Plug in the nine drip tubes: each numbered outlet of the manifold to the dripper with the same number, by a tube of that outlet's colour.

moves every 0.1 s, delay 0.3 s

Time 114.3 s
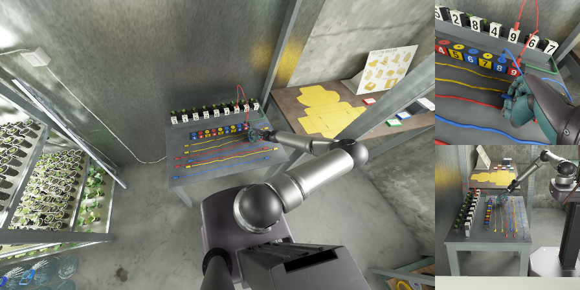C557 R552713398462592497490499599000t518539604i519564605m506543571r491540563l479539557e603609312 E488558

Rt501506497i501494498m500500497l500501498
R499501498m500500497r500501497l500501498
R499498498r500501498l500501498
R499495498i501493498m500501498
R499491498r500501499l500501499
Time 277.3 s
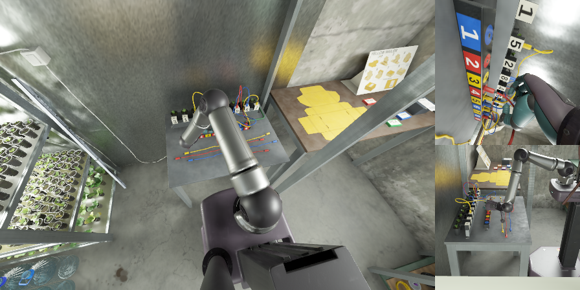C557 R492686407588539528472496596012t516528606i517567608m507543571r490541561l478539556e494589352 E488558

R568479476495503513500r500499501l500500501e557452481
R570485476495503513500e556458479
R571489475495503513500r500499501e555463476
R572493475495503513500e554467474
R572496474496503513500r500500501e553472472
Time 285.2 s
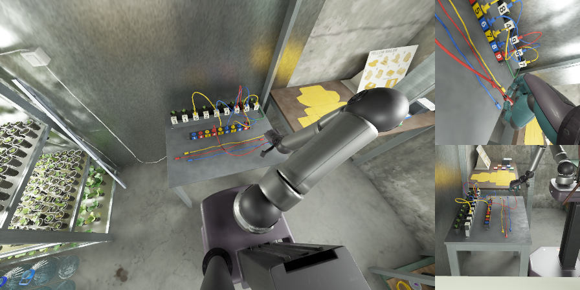C557 R577686378537591520464494593001t518535606i520558607m507545563r490543556l478542551e582560313 E488558

R483456521505521524500
R481458523506521524500
R477462527506521524500
R474466529506521524500
R471471532506521523500
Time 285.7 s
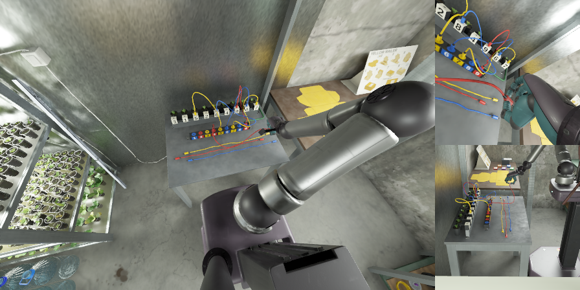C557 R570668386511598517497484599001t518535606i520558607m507545563r490543556l478542551e576548302 E488558

R469475533507521523500
R467480535508521523500
R466484536510522523500
R465489536511522522500e498513526
R465492537512522521500e502519530
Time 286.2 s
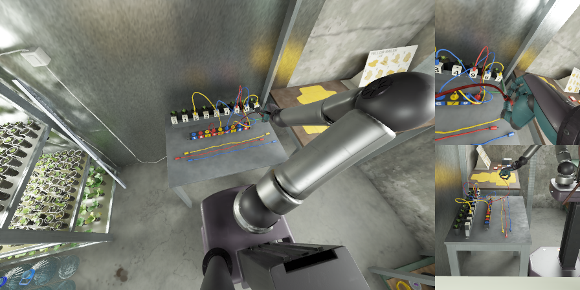C557 R559655399485595526532479593001t518535606i520558607m507545563r490543556l478542551e571544302 E488558

R464495537513521520500
R464499536514521520500
R463502536515521519500
R464505535515522519500
R464508535515522519500
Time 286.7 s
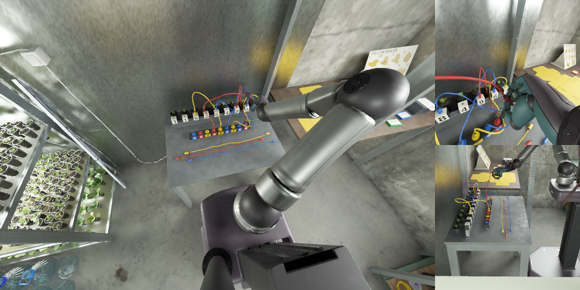C557 R545651415470582548563480575001t518535606i520558607m507545563r490543556l478542551e570549313 E488558

R465511533515522519500
R465515532516521518500
R465519531517522517500
R465525532518522516500e469570553
R465533531519522514500i502486491
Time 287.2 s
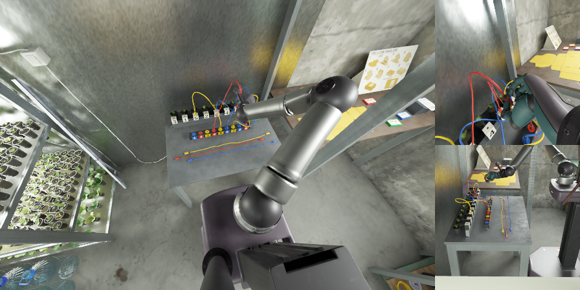C557 R531653431469561573587487548001t518535606i520558607m507545563r490543556l478542551e570565331 E488558

R468544529517520512500
R471551524514516509500t503516492i503484489
R479550517509511506500t503518490i504482487
R487543510505506503500t503521488i505480485
R494531505t503524485i506478483
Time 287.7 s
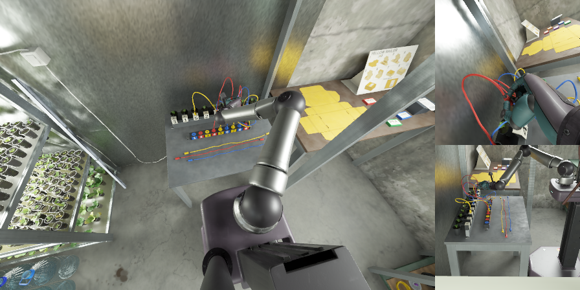C557 R519664445484536592598497519001t518535606i518558607m507545563r490543556l478542551e559592352 E488558

R498521502t502520489i505480486m500501499l500500499
R499514500t501516491i503484491m500501498r500501498l500501498
R500509499t501513493i503487493r500501499
R500506499l501500500
Rt501513493m500500501
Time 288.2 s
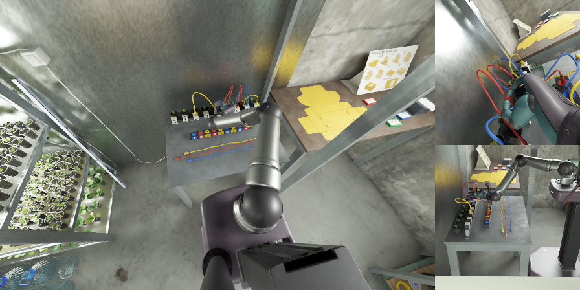C557 R514679449489530595599500511001t519536606i518558607m507545562r490543556l478542551e548610358 E488558

R500502499
hold
hold
hold
hold
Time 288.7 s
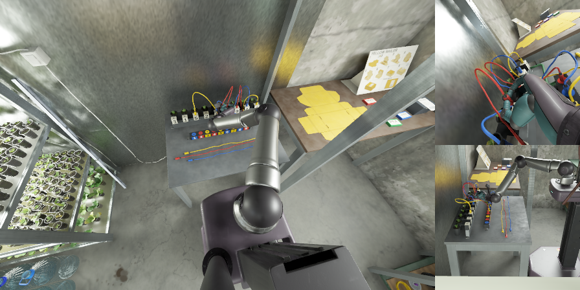C557 R514681449489530595599500511001t518536606i518558608m507546562r490544555l478542550e547612359 E488558

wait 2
R500501500501500498500
R499503500501500496500
R499505500500500494500
R499505500500501494500
R501505500
R501505499
R500506499500500499500
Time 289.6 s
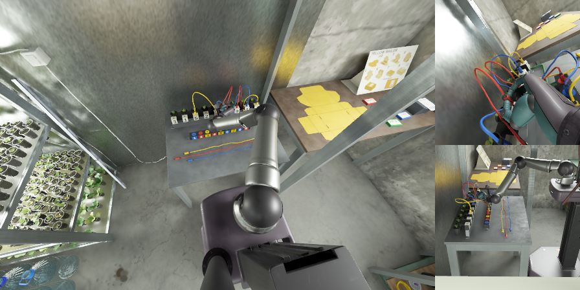C557 R514682449490530595599497512001t518536606i518558608m507546562r490544555l478542550e545613359 E488558

R500506498
R500506499
R500506498
R500507498t501516491i503484490r500499501
R499507498t502519489i504481488
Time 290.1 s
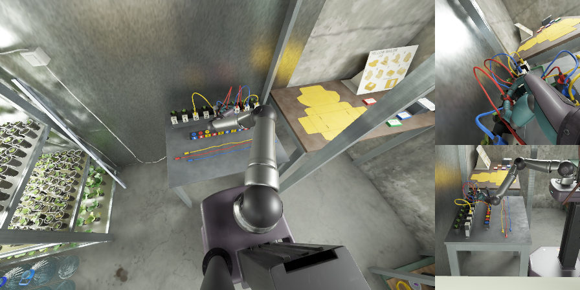C557 R514685450492531595599493511001t518536606i518558608m507546562r490544555l478542550e544614359 E488558

R500507498t502522486i504479485
R500506498t503524484i505477483
Rt503526481i506475480
Rt503527480i506474479
hold
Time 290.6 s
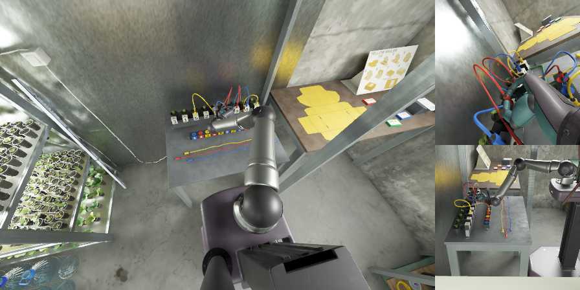C557 R514686450492531595599492511001t519536606i519558608m507546562r490543556l478542550e543616360 E488558

hold
hold
R499504498498501495500
R498505497496501490500
R497507497496501490500
R497510497
